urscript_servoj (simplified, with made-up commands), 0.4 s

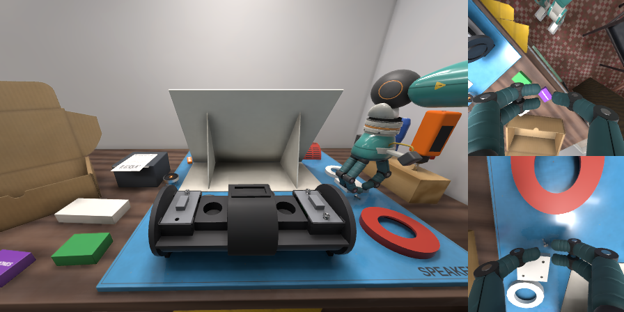R joints 54 67 -50 85 -101 84 117, 483 -384 838, -1 0 -100, 0 100 0, 15, tips 0 -17 130, 12 15 131, -12 15 130. L joints 76 83 -57 131 98 -89 16, 336 252 998, 1 -1 -100, -63 77 -1, 15, tips 0 17 129, 12 -15 131, -12 -15 131. Torso joints 483. Base. Head -9 23. Camera 200 -15 1074, 91 -15 -39, -16 -99 0
right: servoj([0.9487, 1.1630, -0.8784, 1.4828, -1.7661, 1.4623, 2.0491])
right: rq_move(225)
right: set_thumb([0.000, -0.017, 0.130])
right: set_index([0.012, 0.015, 0.131])
right: set_middle([-0.012, 0.015, 0.130])
left: servoj([1.3191, 1.4431, -0.9931, 2.2950, 1.7118, -1.5586, 0.2826])
left: rq_move(225)
left: set_thumb([0.000, 0.017, 0.129])
left: set_index([0.012, -0.015, 0.131])
left: set_middle([-0.012, -0.015, 0.131])
set_torso([0.483])
set_base([0.000, 0.000, 0.0000])
set_head([-0.1636, 0.3984])

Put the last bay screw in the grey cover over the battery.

right: servoj([0.9334, 1.1468, -0.8872, 1.4635, -1.7811, 1.4377, 2.0390])
right: set_index([0.012, 0.016, 0.131])
set_base([0.000, 0.000, -0.0002])
